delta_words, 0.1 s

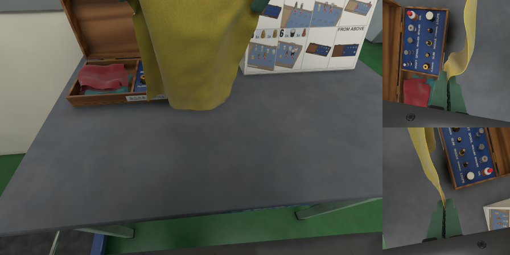R 106 81 308, -32 93 19, -5 -22 98, 2. L -99 64 299, 20 95 23, 0 24 -97, 2. Base. Head -4 53. Camera 353, 0 80 60, 100 0 0

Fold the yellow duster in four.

R right 6 up 4 away 5 tipaway 1 tipright 5 close 2 L left 4 down 7 near 1 ccw 2 tipright 1 close 1 B500500500
